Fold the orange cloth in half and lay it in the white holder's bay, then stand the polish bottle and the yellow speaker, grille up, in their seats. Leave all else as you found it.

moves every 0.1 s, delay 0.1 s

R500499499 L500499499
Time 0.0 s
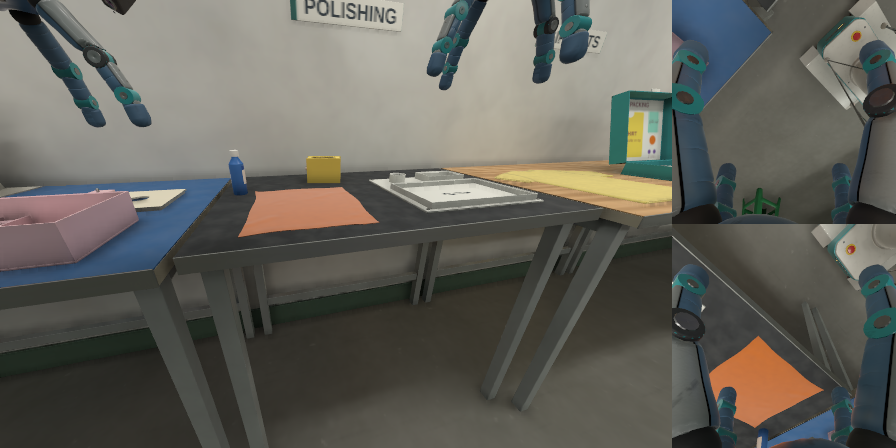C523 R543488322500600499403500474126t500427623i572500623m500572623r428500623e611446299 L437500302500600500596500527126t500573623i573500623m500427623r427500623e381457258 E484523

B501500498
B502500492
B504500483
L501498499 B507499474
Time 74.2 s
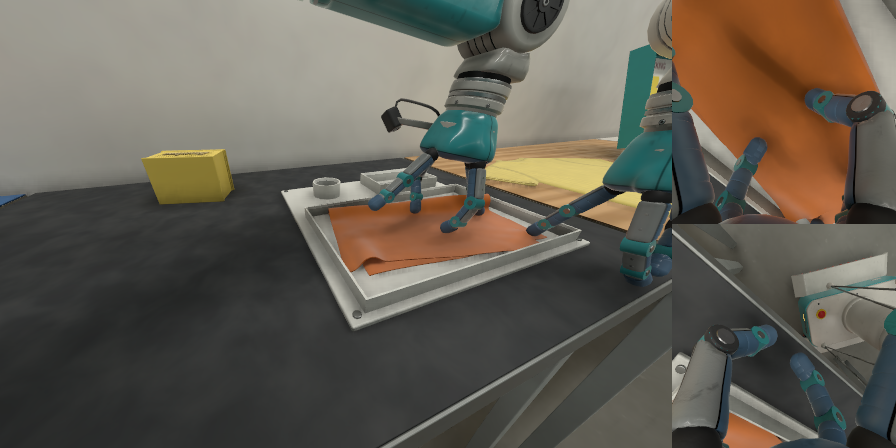C529 R575538291508598479407500464019t500484623i596500609m500516623r404500608e627472258 L533537321481598492464500593046t500530623i594500610m500471623r407500611e475473301 E512529

L496501511
L496502510
L496502509
L496502508r496500496
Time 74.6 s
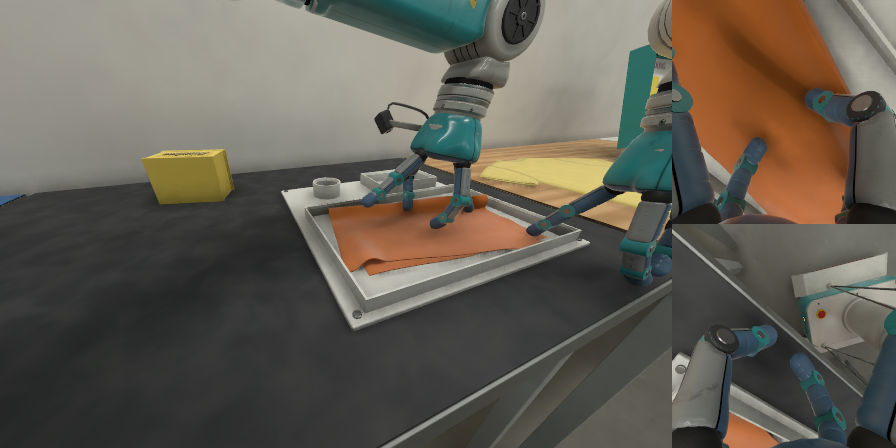C529 R575538291508598479407500465019t500484623i596500609m500516623r404500608e627472258 L531538325481598492464500593046t500530623i594500610m500471623r406500610e475474302 E512529

L497502506r496500496
L498501503r496500496
Lr496500496
hold
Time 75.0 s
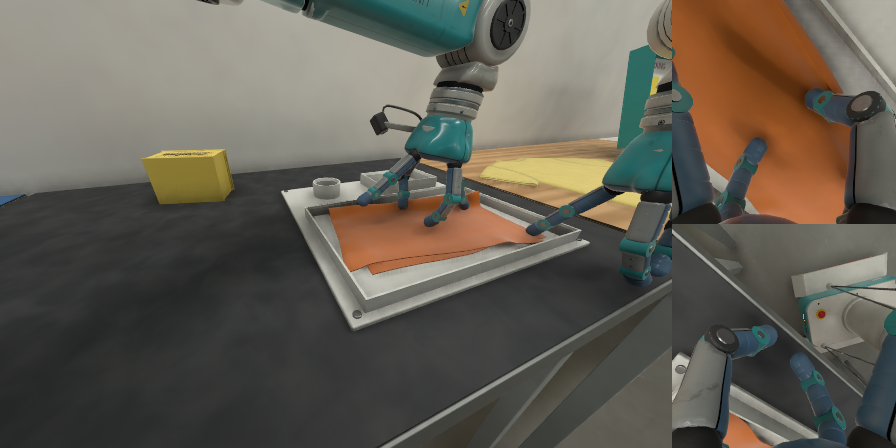C529 R575538291508597479407500465019t500484623i596500609m500516623r403500608e627472258 L530538327482598493465500594046t500530623i594500610m500471623r403500608e475474302 E512529

hold
Lr499500498
Lr499500498
L501498499t500494500i502500498m500505500r501500501
Rr505500504 L501495498500498501500r501500501
L502492496500497501500t500494500m500505500
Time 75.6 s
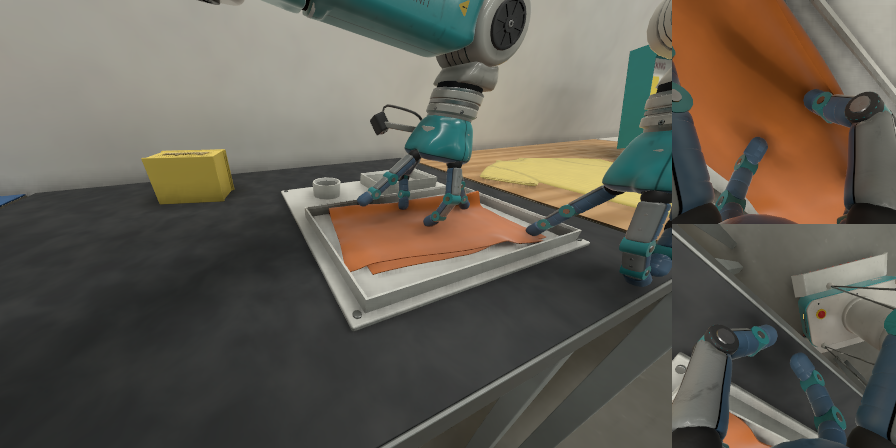C529 R575538291508597479407500465019t500484623i596500609m500516623r403500608e627472258 L530538327481598493463500593039t500526624i594500610m500474623r404500609e475474301 E512529

L502490495500496501500t500494500m500505500
L503491497500496500500m500505500
L504495501500495499500t500496498i502500498m500505498r499500499
L503500504500494499500t500499500m500502500
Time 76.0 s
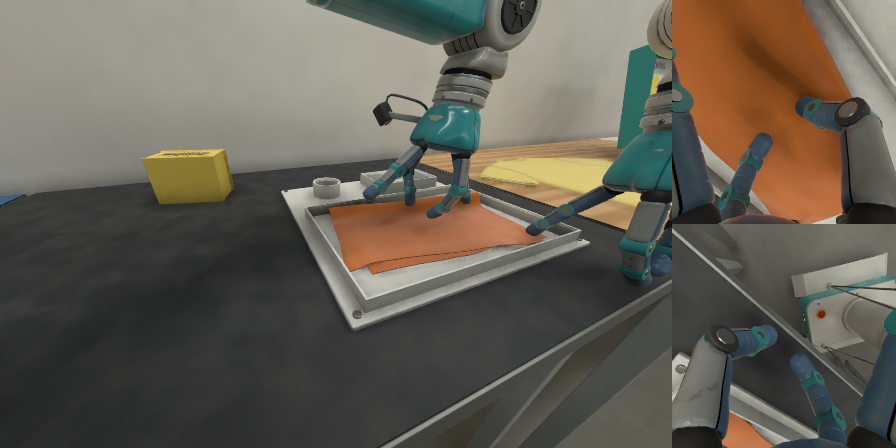C529 R575538291508597479407500464019t500484623i596500609m500516623r404500608e627472258 L532535326482598491458500591028t500520623i594500611m500479623r405500610e476473301 E512529

L502504505501495499500m500501500r498500498
L500506505501496499500
L499506504500497500500
L499505503500498500500i502500498
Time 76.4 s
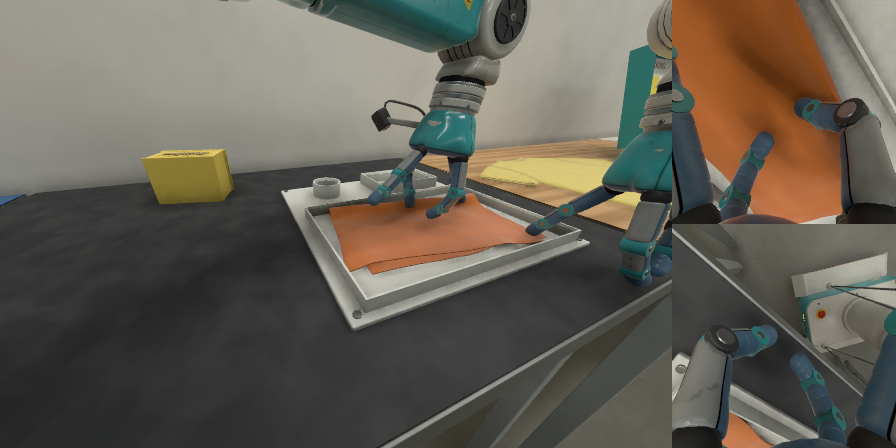C529 R575538291508597479407500464019t500484623i596500609m500516623r404500608e627472258 L532537328483598491452500588027t500520623i593500611m500480623r405500610e478475300 E512529

hold
hold
Li502500498r498500498
Rr505500505 Lr497500497
R500499499 L500498499i502500498
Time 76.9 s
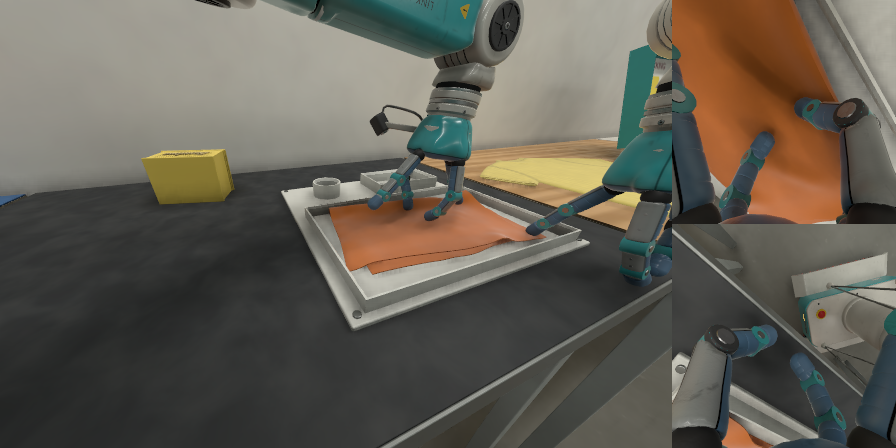C529 R575538291508597479407500465019t500484623i596500609m500516623r403500608e627472258 L532538329484598491451500587027t500520624i592500612m500480623r404500609e478475300 E512529

R500495499 L500494499i504500496
R501490499 L499489499
R501483499499501499500 L498482499500501500500r498500498
R502477499501504499500r498500498 L494475499500504498500r499500499
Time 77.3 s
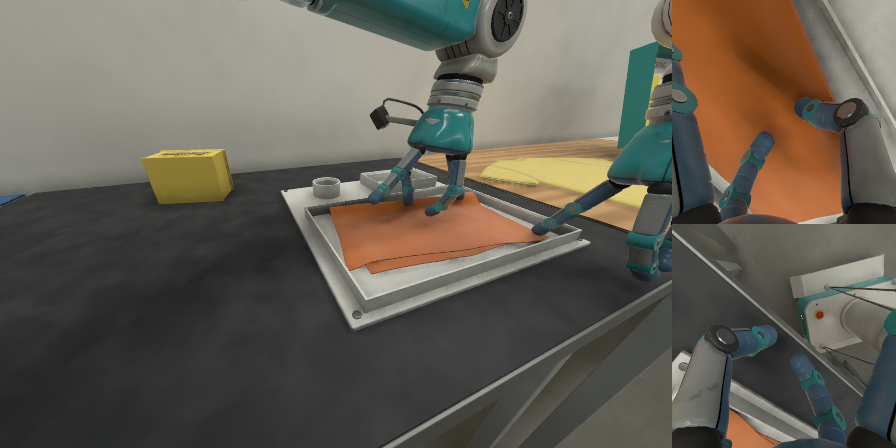C529 R575535290508597478406500465019t500484623i596500609m500516623r408500612e627470258 L532534329484598491452500588027t500520624i592500612m500480623r404500608e477473300 E512529

R506473498502509499500r496500497 L488471498501507496500
R512470496504515499500 L482468498502510494500
R517468495506521498500 L477466497503514492500r499500499
R520468494507524498500r499500499e514479474 L476467496503515491500
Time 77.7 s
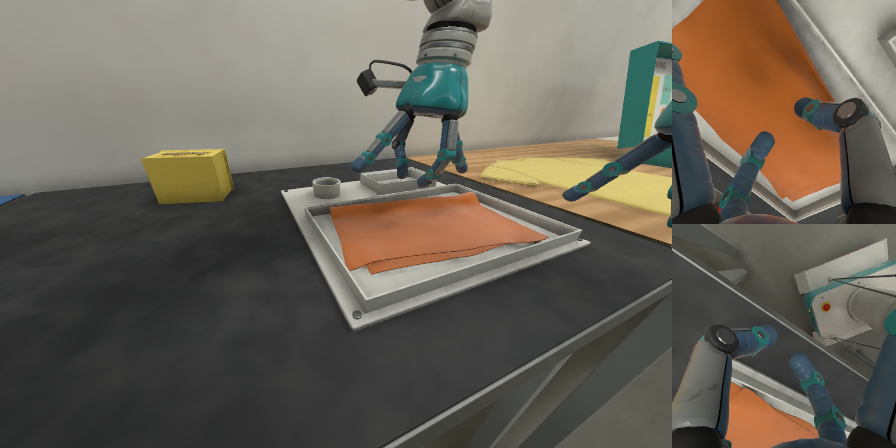C529 R580523289506598482401503486019t500484623i596500609m500516623r405500610e631464251 L525522328491600496465501594027t500520624i592500612m500480623r404500609e461463308 E512529

R520468494507526499500r498500498e513479472 L478472496503513493500
R521469494507527499500e512481471 L484478497502510495500
R522468495507527500500 L491486498501506497500
R520469495507526501500 L496493499
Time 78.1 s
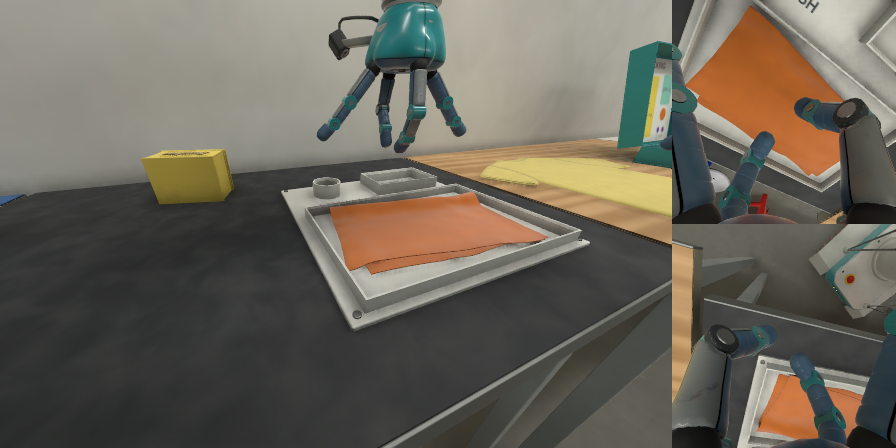C529 R589510288502600491403504526019t500484623i596500609m500516623r405500610e637455238 L518513327499600500480500598027t500520624i592500612m500480623r404500609e448457311 E512529

R519471495506524501500 L498498499500501500500
R516475495504520501500
R511482496503515501500
R506490498502509500500
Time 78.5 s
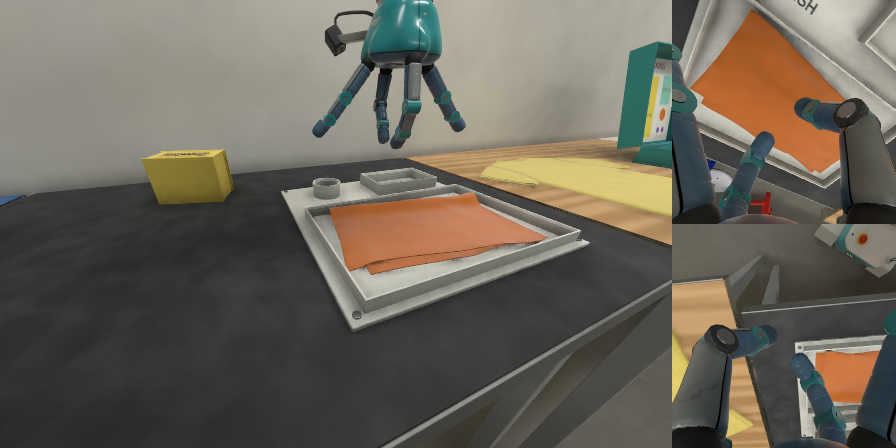C529 R596500286499600498416500554019t500484623i596500609m500516623r405500610e639451229 L518512327499600500481500598027t500520624i592500612m500480623r404500609e448457312 E512529

R503495499
R501498499
hold
L500498499
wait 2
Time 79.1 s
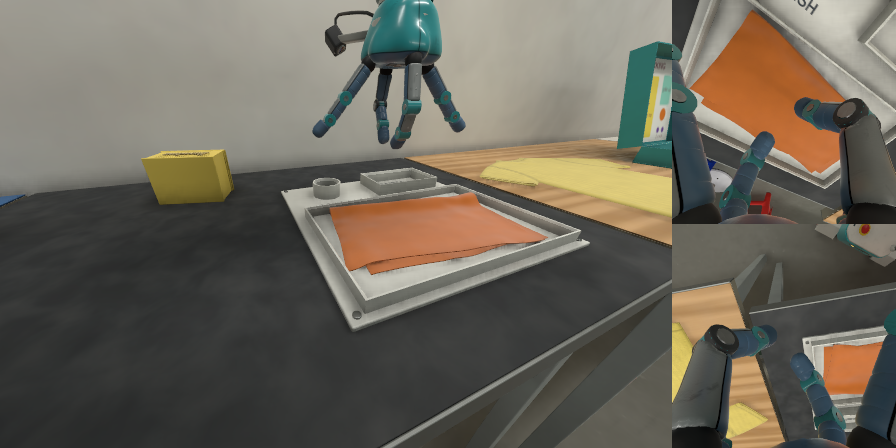C529 R597499286499600499417500556019t500484623i596500609m500516623r405500610e639451228 L518512327499600500481500598027t500520624i592500612m500480623r404500609e448457311 E512529

Lt500506502i502500498m500494502r502500501
Lt500520505i495500504m500478506r509500507
Lt500537503i489500507m500464503r517500511
Lt500542499i483500509m500455498r515500509
Lt500531496i485500507m500466495r510500505
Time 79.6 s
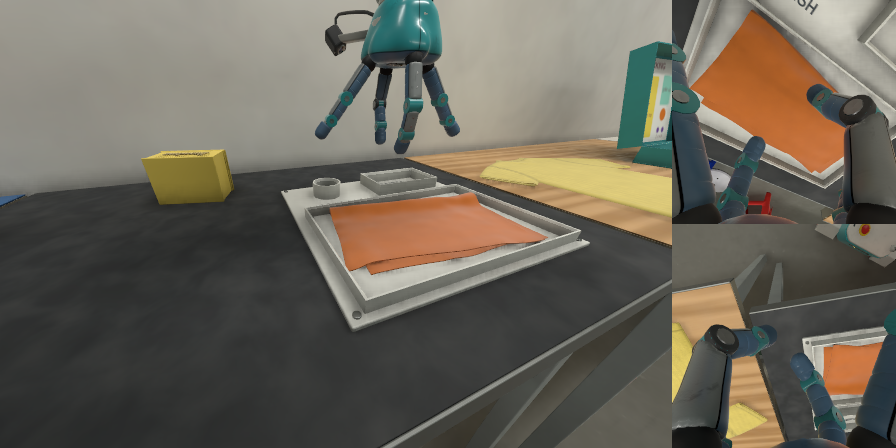C529 R597499286499600499417500556019t500484623i596500609m500516623r405500610e639451228 L518512327499600500481500598078t500547628i585500618m500455628r418500619e448457311 E512529

Lt500518496i491500504r503500501
Lt500509497
Lt500505498m500496499r497500498
Lt500498499i496500500m500502499r503500498
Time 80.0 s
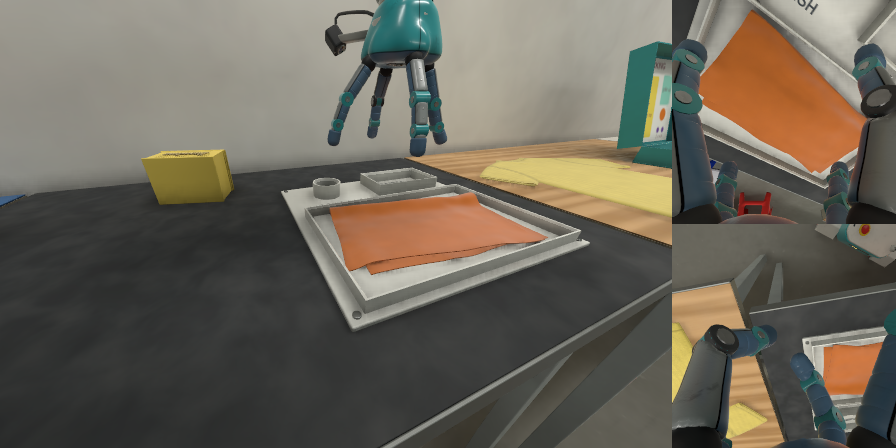C529 R597499286499600499417500556019t500484623i596500609m500516623r405500610e639451228 L518512327499600500481500598126t500572624i573500623m500429623r428500625e448457311 E512529

L494498498t500488500i488500500m500512500r511500498
L485497497t500488500i488500500
L472496496t500490500i489500500m500511500r507500498
L461495494t500493500i489500500m500511500r509500499
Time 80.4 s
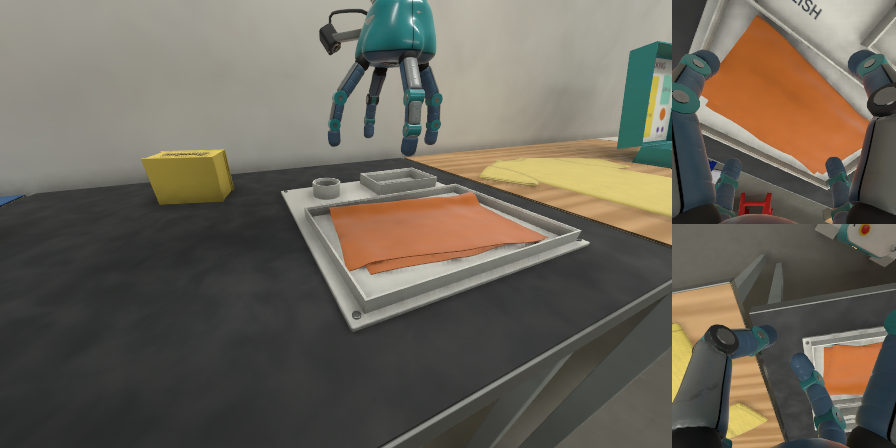C529 R597499286499600499417500556019t500484623i596500609m500516623r405500610e639451228 L513512327499600500481500598109t500561624i561500623m500439624r439500624e441456312 E512529

L453495492t500494500i489500500m500511500r511500500
L449495491t500495500i489500500m500511500r512500500
L448494491t500494500i489500500m500511500r512500500
L448494492500500500500t500493500i496500500m500504500r505500500
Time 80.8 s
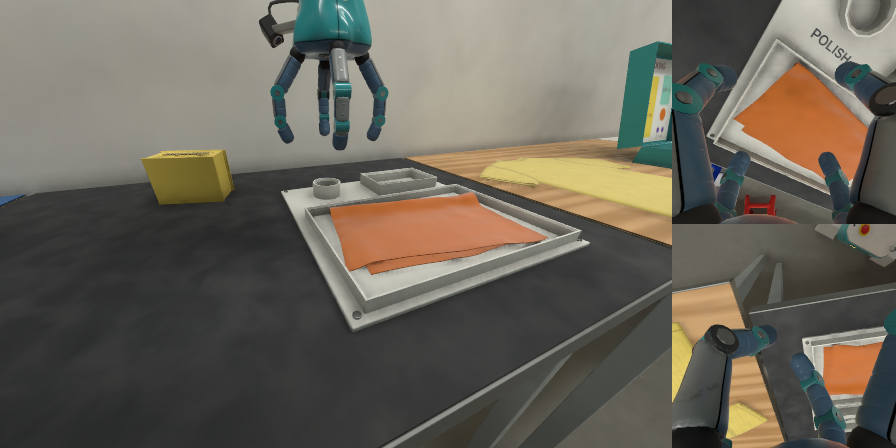C529 R597499286499600499417500556019t500484623i596500609m500516623r405500610e639451228 L493510323499600500481500598089t500554624i549500623m500451623r451500623e419454312 E512529

L449494492t500492500i495500500m500505500r505500500
L449494492t500492500i496500500r504500500
L448494491t500502500m500504500
L448494491t500496499i488500498m500512498r512500498
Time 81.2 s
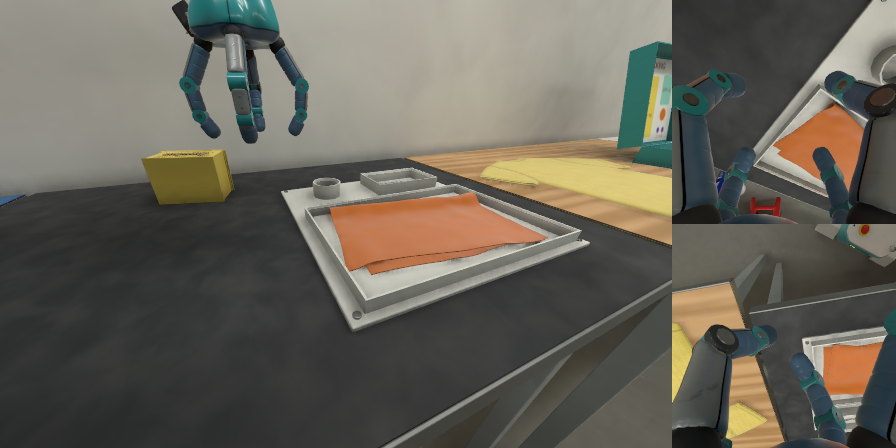C529 R597499286499600499417500556019t500484623i596500609m500516623r405500610e639451228 L471508320500600500481500598075t500545624i543500623m500457623r457500623e397453304 E512529

L449495492t500499500i498500500m500501500r501500500
L448495492t500492499i492500499m500507499r508500499
L448494492t500498500i505500501m500495501r495500501
L448494492t500499500i504500500m500496500
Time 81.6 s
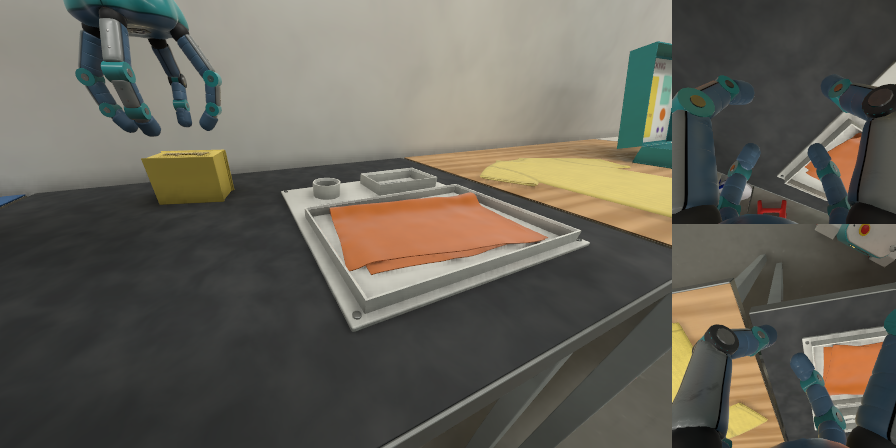C529 R597499286499600499417500556019t500484623i596500609m500516623r405500610e639451228 L448507317500600500481500598065t500542623i536500623m500463623r463500623e378452290 E512529

L449494491
L449494491
L448495492r499500500
L448496492500500500500
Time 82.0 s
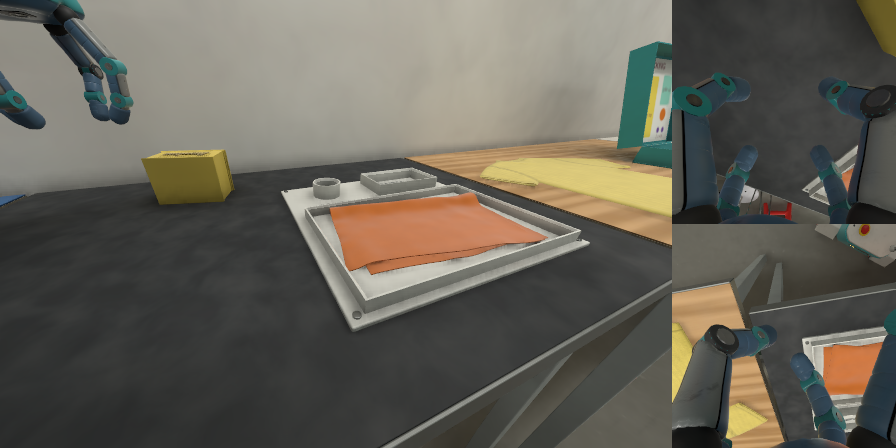C529 R597499286499600499417500556019t500484623i596500609m500516623r405500610e639451228 L426505314500600500481500598070t500542623i541500623m500458623r458500623e365450271 E512529

L448496492
L449496492
L448497491
L449498492e493498461
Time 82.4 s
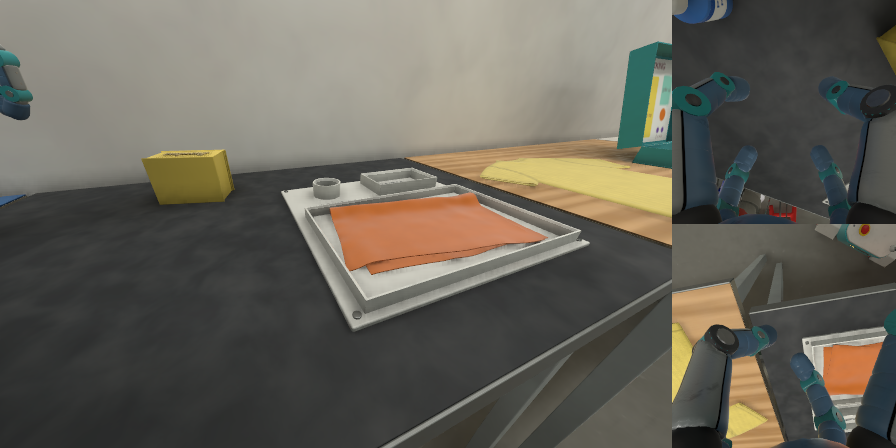C529 R597499286499600499417500556019t500484623i596500609m500516623r405500610e639451228 L404504310500600500481500598070t500542623i541500623m500458623r458500623e359448251 E512529

L451499492e496500467
L455499493e498500473
L465499494
L477498496
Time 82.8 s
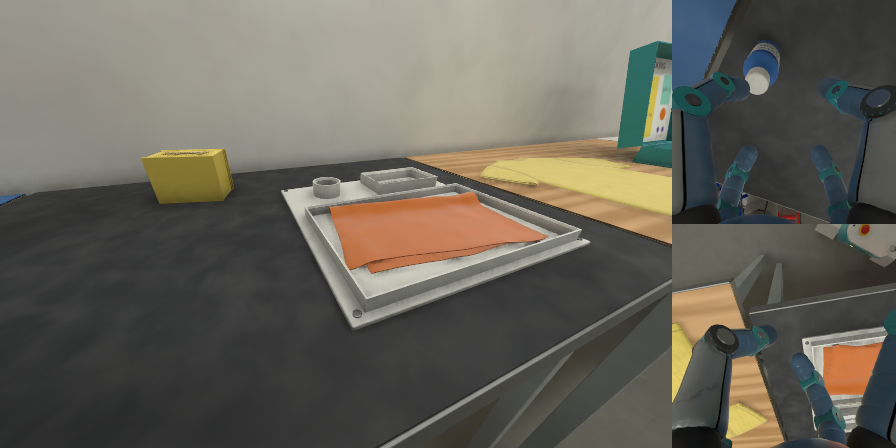C529 R597498286499600499417500556019t500484623i596500609m500516623r405500610e639451228 L383503307501600500481500598070t500542623i541500623m500458623r458500623e357447239 E512529

L489498498
hold
hold
L501502498t500496500i497500500m500503500r504500500
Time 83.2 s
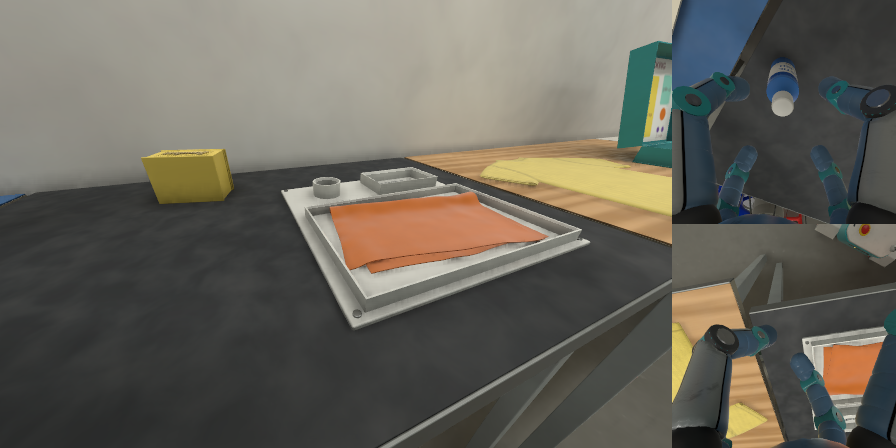C529 R597498286499600499417500556019t500484623i596500609m500516623r405500610e639451228 L379503307500600500481500598070t500542623i541500623m500458623r458500623e357447238 E512529

L502507497t500495500i495500500m500505500r505500500
L503514496t500495500r505500500
L503521496t500495500i495500500m500505500r505500500
L502526497t500496500i495500500m500505500r505500500
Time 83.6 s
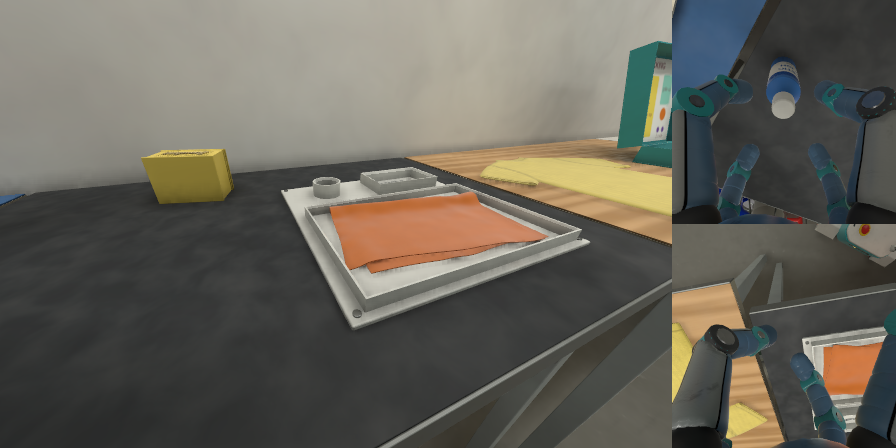C529 R597498286499600499417500556019t500484623i596500609m500516623r405500610e639451228 L380508305500600500481500598062t500537623i537500623m500462623r463500623e357447237 E512529

L501529498t500496499i495500499m500505499r506500499
L501529499t500490497i486500496m500514496r515500496
L501526499t500499500i499500500m500501500r501500500
L500519499
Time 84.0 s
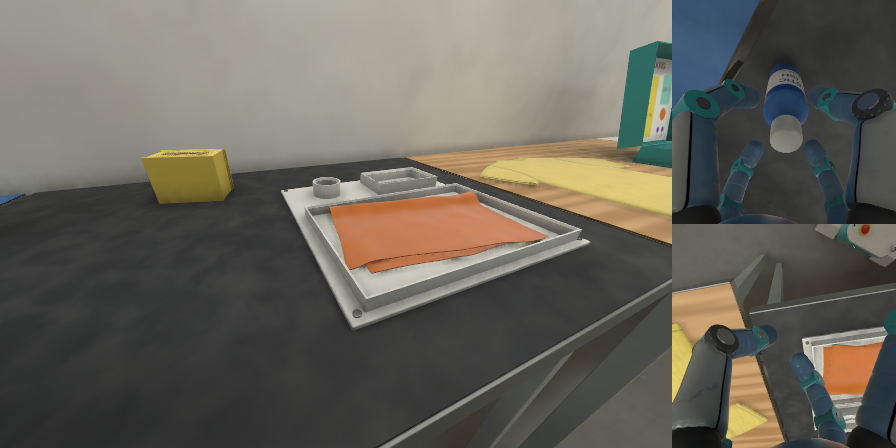C529 R597498286499600499417500556019t500484623i596500609m500516623r405500610e639451228 L381520305500600500481500598045t500529622i528500621m500471621r472500622e357447240 E512529

L500511500
hold
L500500499
Lr499500500
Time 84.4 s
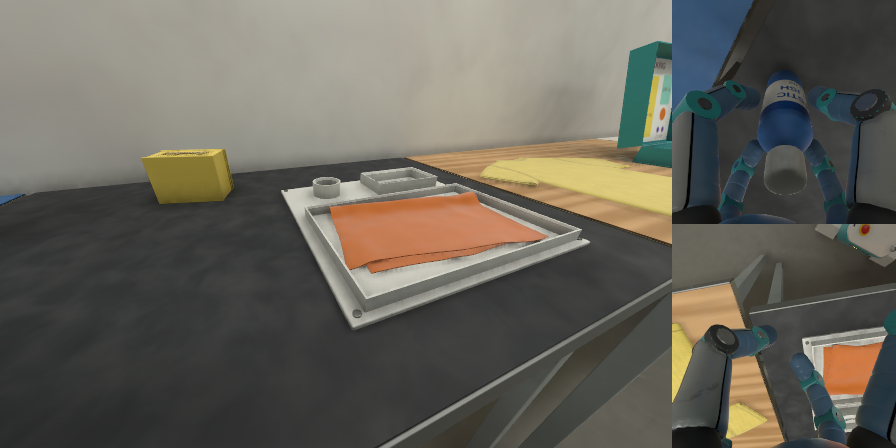C529 R597498286499600499417500556019t500484623i596500609m500516623r405500610e639451228 L381525305500600500481500598052t500533623i532500623m500467623r468500623e357447241 E512529

Lt500495500i496500500m500504500r505500500
L500499500
Lt500495500i496500500m500504500r505500500
Lt500495500i496500500m500504500r505500500
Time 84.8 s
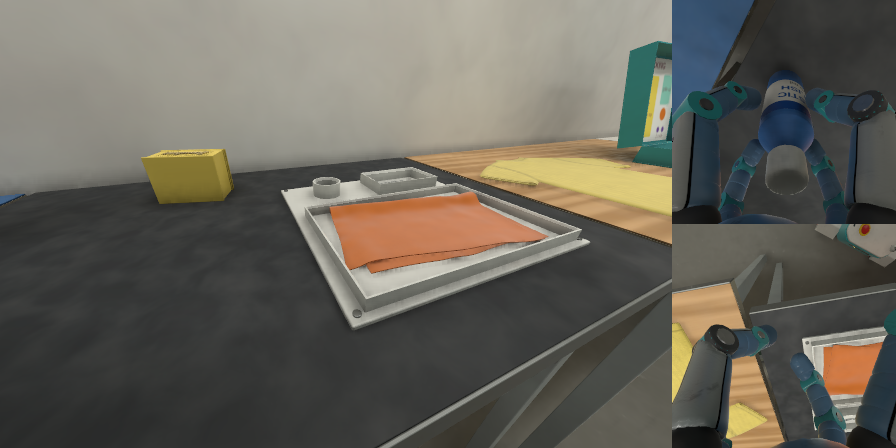C529 R597498286499600499417500556019t500484623i596500609m500516623r405500610e639451228 L381525305500600500481500598045t500528623i530500623m500470623r471500623e357447241 E512529

Lt500495500i496500500m500504500r505500500
Lt500495500i496500500m500504500r505500500
Lt500500499i496500500m500504500r505500500
Lt500501500i496500500m500504500r506500500
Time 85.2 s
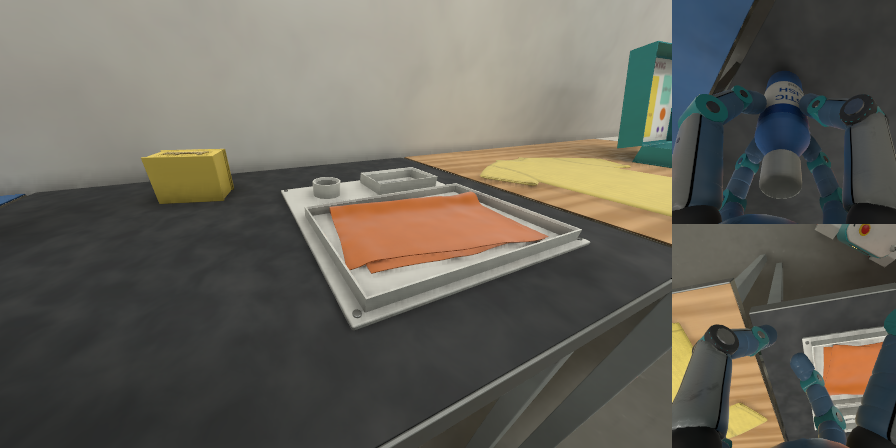C529 R597498286499600499417500556019t500484623i596500609m500516623r405500610e639451228 L381525305500600500481500598036t500524623i526500623m500474623r476500623e357447241 E512529

Lt500499500i499500500m500500501r501500499
Lt500488496i485500494m500514494r516500493
Lt500478489i471500484m500528484r529500482
Lt500473484i463500475m500537475r537500474
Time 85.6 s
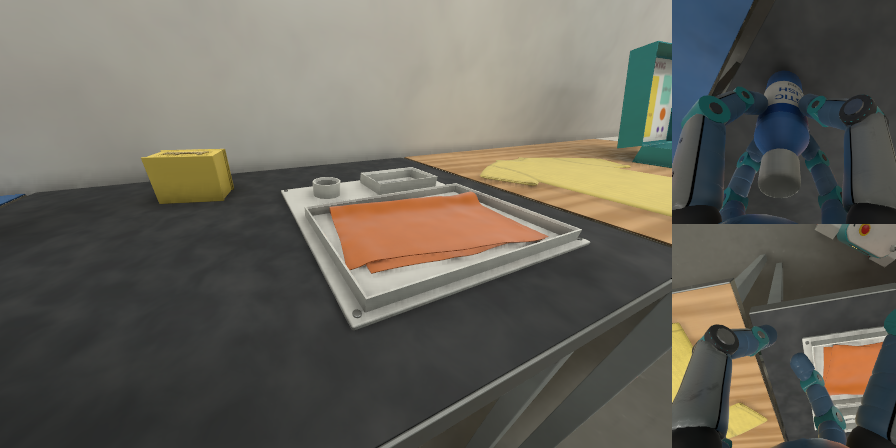C529 R597498286499600499417500556019t500484623i596500609m500516623r405500610e639451228 L381525305500600500481500598033t500522623i524500623m500476623r478500623e357447241 E512529

hold
hold
L501492500r534500476
L505485502
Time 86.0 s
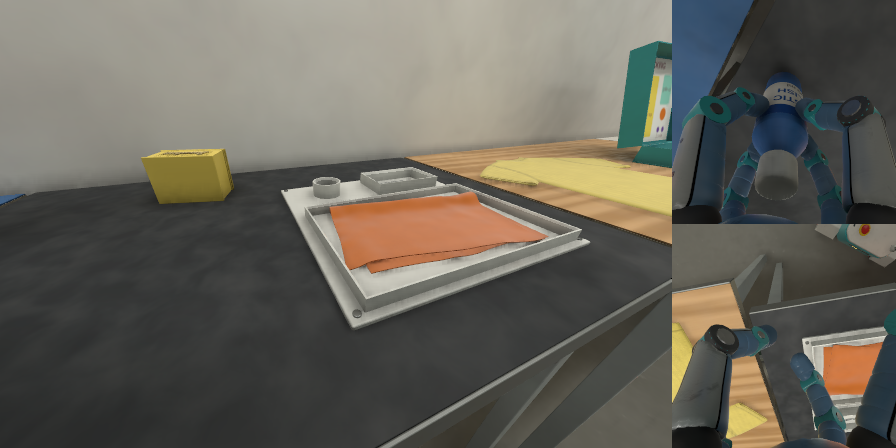C529 R597498286499600499417500556019t500484623i596500609m500516623r405500610e639451228 L381524305500600500481500598031t500521622i524500622m500476622r480500622e358447241 E512529

L516481506
L528479511
L539482515
L547486518
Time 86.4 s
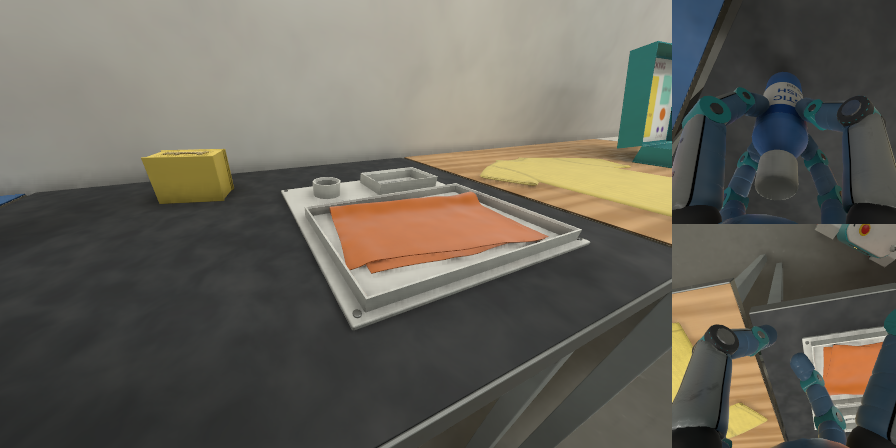C529 R597498286499600499417500556019t500484623i596500609m500516623r405500610e639451228 L392517309500600500481500598031t500521622i524500622m500476622r480500622e358448247 E512529

L550489520
L550490520
L550491520e516505548
L550492520e522503549
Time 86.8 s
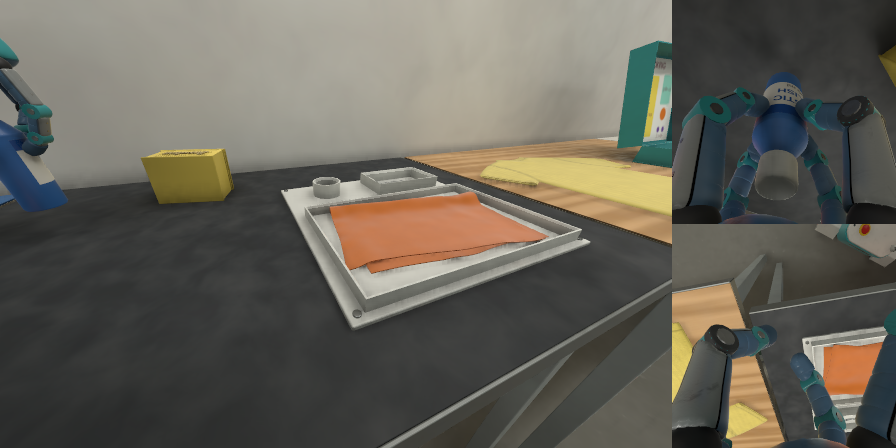C529 R597498286499600499417500556019t500484623i596500609m500516623r405500610e639451228 L413513318500600500481500598031t500521622i524500622m500476622r480500622e363452268 E512529

L551494520e526502548
L550497519e530503546
L551497519
L551497520
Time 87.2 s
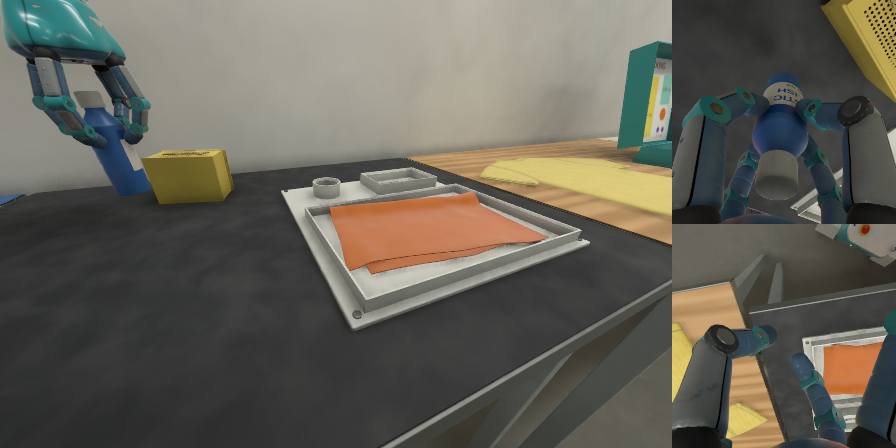C529 R597499286499600499417500556019t500484623i596500609m500516623r405500610e639451228 L435512327500600500481500598031t500521622i524500622m500476622r480500622e375453287 E512529

L551497520
L550497520i464499475m501535476r534499476
L550497519i464499475m501535476r534499476
L550497519500500500500i464499475m501535476r534499476
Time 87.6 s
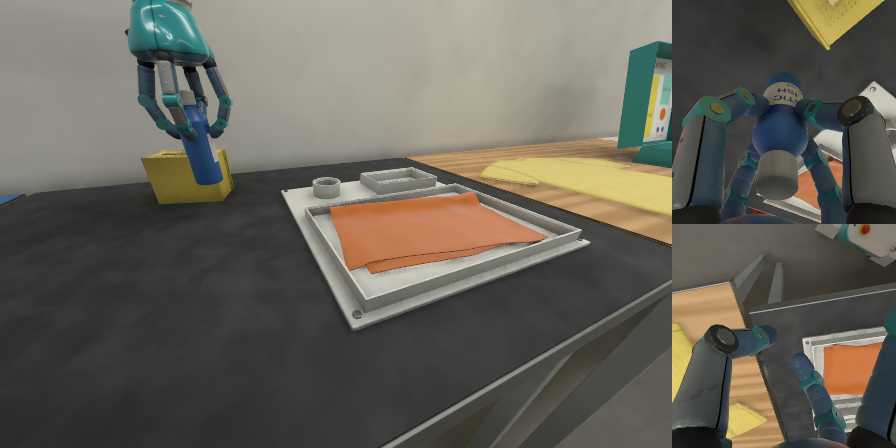C529 R597499286499600499417500556019t500484623i596500609m500516623r405500610e639451228 L457511336500600500481500598031t500521622i524500622m500476622r479500622e394455303 E512529

L551497519i464499476m501535477r534498477
L551498519i464498476m501535477r534498477
L550499519i464498476m501535477r534498477
L550499519i464498476m501535477r534498477
